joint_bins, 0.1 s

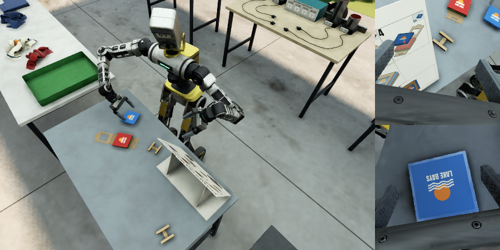R joints 67 57 -88 107 -70 61 -71, 362 -135 66, -20 58 -79, 95 32 -1, 110. L joints 0 60 43 117 -73 98 -26, 353 355 307, 46 -60 -65, -79 -62 2, 110. Torso joints 413. Base. Camera 902 823 1256, -47 -39 -79, -63 78 0

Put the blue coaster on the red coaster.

125 126 127 126 126 126 126 255 128 128 128 128 128 128 128 255 128 128 128 128
